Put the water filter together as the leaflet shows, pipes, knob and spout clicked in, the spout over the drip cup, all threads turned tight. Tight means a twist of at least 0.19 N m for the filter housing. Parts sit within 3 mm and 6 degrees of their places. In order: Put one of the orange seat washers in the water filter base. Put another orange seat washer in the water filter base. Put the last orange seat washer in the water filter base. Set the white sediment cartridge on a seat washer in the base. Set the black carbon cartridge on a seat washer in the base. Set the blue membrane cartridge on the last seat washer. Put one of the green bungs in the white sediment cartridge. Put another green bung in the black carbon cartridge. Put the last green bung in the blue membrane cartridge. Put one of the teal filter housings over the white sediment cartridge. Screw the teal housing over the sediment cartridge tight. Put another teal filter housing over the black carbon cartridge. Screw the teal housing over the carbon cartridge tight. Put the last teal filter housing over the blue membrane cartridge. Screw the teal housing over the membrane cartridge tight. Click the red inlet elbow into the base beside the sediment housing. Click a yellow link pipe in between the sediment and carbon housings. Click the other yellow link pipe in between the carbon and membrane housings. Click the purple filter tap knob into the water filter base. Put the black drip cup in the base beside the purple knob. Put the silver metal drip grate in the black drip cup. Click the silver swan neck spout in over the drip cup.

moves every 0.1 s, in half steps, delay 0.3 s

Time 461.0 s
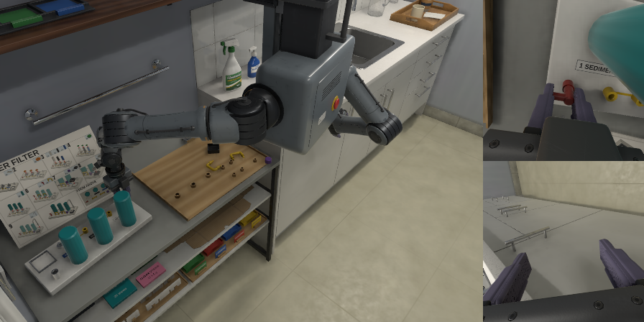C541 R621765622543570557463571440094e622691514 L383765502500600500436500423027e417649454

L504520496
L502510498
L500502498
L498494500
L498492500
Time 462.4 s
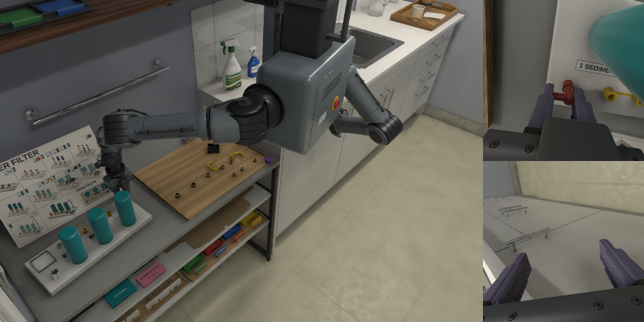C541 R621765622543570557463571441094e623691514 L383765502500600500436500423027e416649454

L502502498500500500500
hold
hold
hold
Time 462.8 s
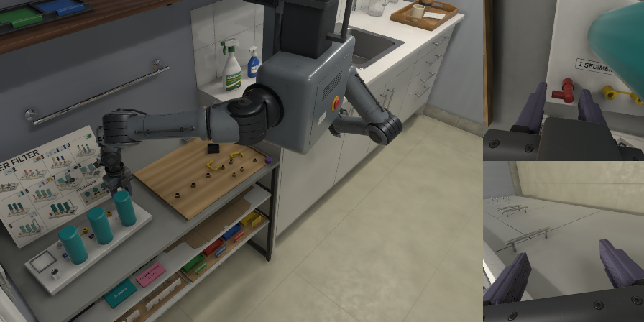C541 R621765622543570557463571441094e622691514 L382765502500600499436500423045e416649454

L502474502
L508452505502504500503
L524460520512512501500
L545484536520522500505
L556498544522528500500e500492470
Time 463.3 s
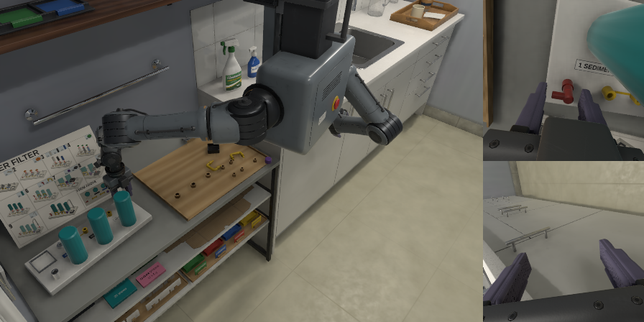C541 R621765622543570557463571441094e622691514 L383763502500600500436500423045e416647453

L556504546522528502507e500500476
L554506546524526502500e500506478
L554508544524528502503
L554508544524528502500
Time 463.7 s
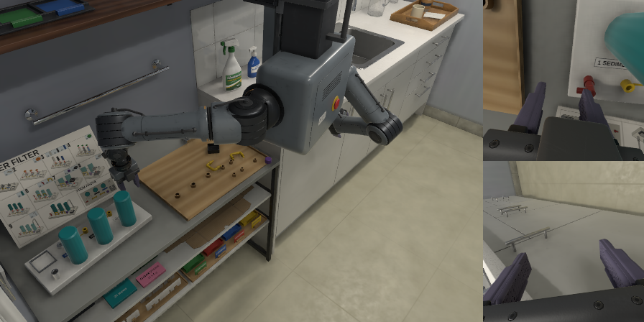C541 R621765622543570557463571440094e622691514 L391757508500599512426508434050e416643446

L554506544524526500500
L556506546524528500500
L556508544522528502505
L556506544524528502500
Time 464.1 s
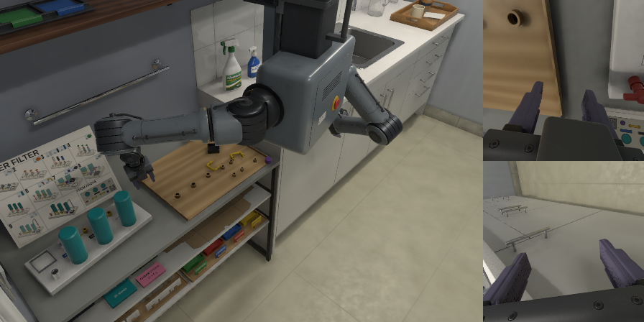C541 R621765622543570557463571441094e622691514 L403759518503596529413517453055e416645441

L558506543524528502503
L558504541524526500500
L558504543524526500500
L556506544524528502500e502518520
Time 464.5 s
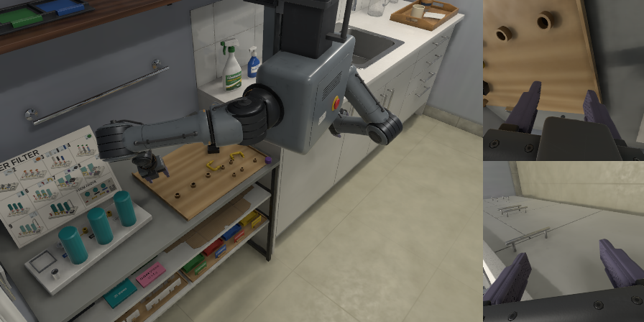C541 R621765622543570557463571441094e622691514 L414760527509590542406522473060e417649440

L556506544522528502505e502518524
L556504542522528502500
L557504539524528502500
L557504539524526502500
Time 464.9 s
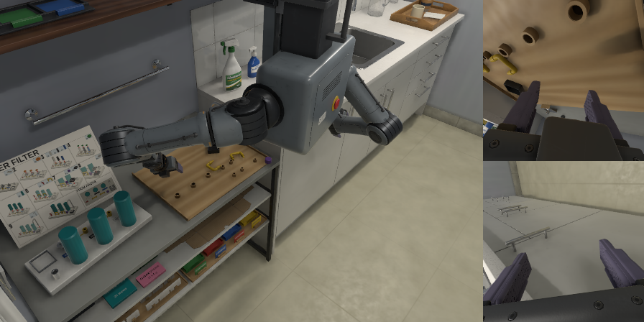C541 R621765622543570557463571441094e622691514 L428761537519580556403523500063e417654442

L560504541524526500505
L558504541524528500500
L557504539522528502503
L557504539522528502500
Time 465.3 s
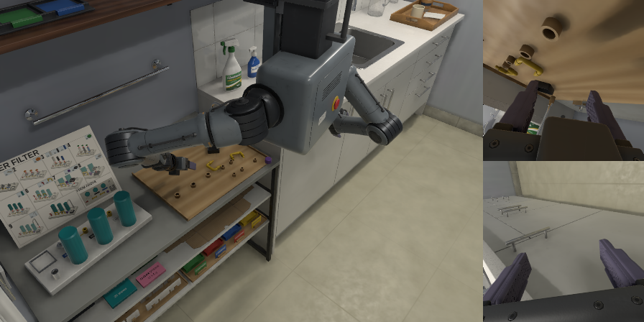C541 R621765622543570557463571441094e622691514 L441762546531570564405519525068e418660447

L559506539524528502500
L557504539524526502500
L555504536522526500503
L544504528518522501500
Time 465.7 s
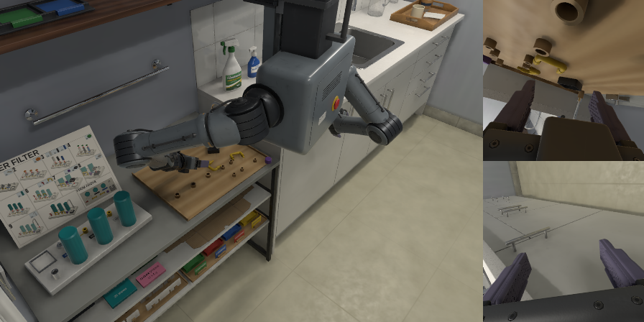C541 R621765622543570557463571441094e622691514 L454763555545559567413512547076e421667455

L532502521512514501500
L517502511506508502500
hold
hold
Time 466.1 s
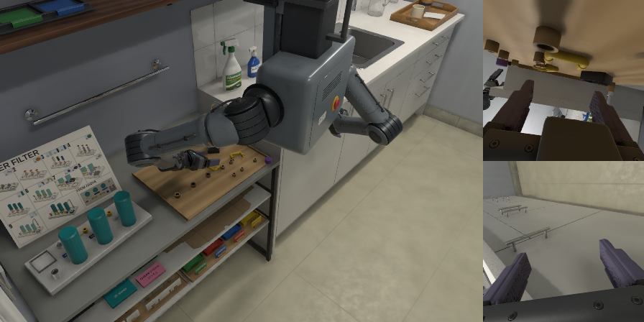C541 R621765622543570557463571441094e622691514 L465764563557548566424502564079e425673464

hold
hold
L500524500498500496500
L500546500496502494500
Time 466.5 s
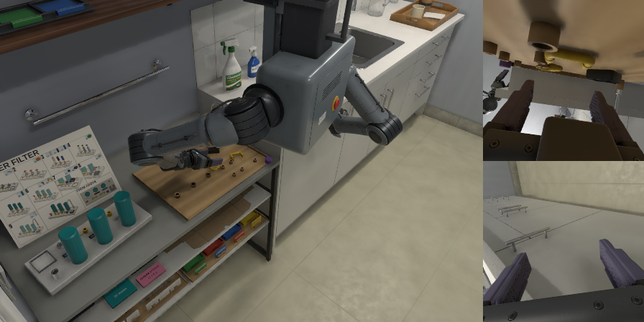C541 R621765622543570557463571441094e622691514 L468765564559546566426500567079e426674466

L504546500496502496500
L502534500
L498520498
hold
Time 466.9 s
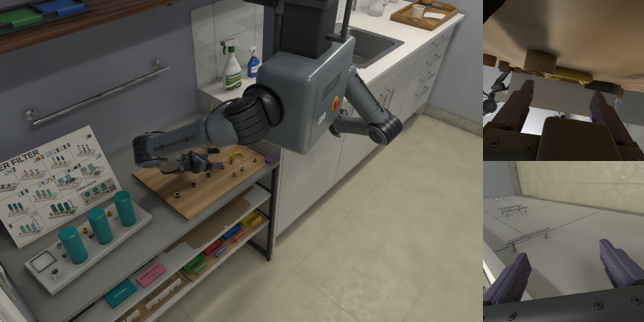C541 R621765622543570557463571441094e622691514 L468771564561546564427503568079e428678468

hold
L502500500500500500460
L500500500500500500460
L500500500500500500460
hold
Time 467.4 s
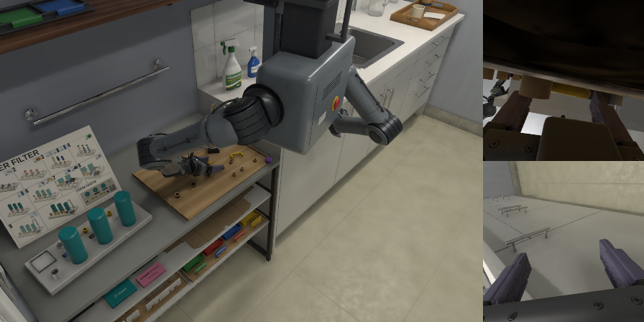C541 R621765622543570557463571441094e623691514 L468774564561546564427503568079e431681469

L500500500500500500460
L500500500500500500460
L500500500500500500490
L500500500500500500490
L500500500500500500490
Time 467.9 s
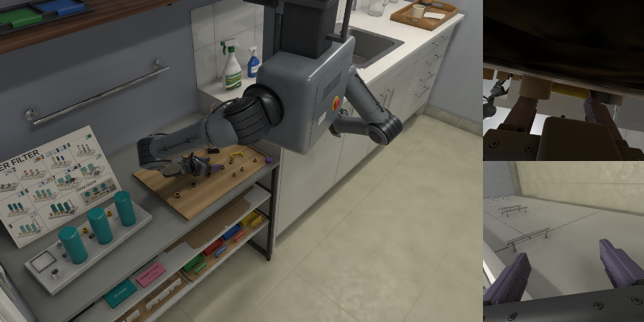C541 R621765622543570557463571441094e623691514 L468774564561546564427503568062e431681469

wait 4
L500482500499506508500
L502466498499512518500
L502460496500516524500e472444506
L507466493498520528500e476446504
L513474491498522530500e483454507
L515480491498522530500
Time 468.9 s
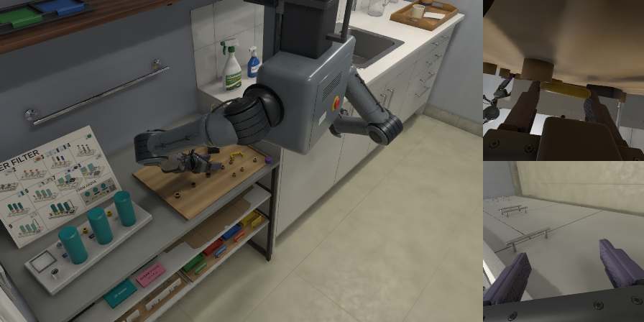C541 R621765622543570557463571441094e623691514 L468771564561551561429499571062e428676470

L515486493498522530500
L517490493498522530500
L519494490500522530500
L517498491500522530500
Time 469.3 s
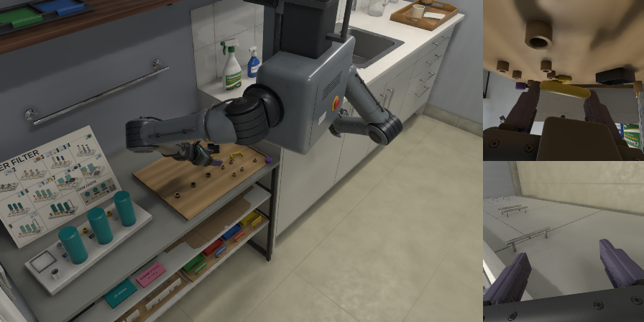C541 R621765622543570557463571441094e622691514 L470764562557564552443485581062e424665472

L517500491498522530500
L517502491498520530500
L519502490498520530500
L521504490498522530500
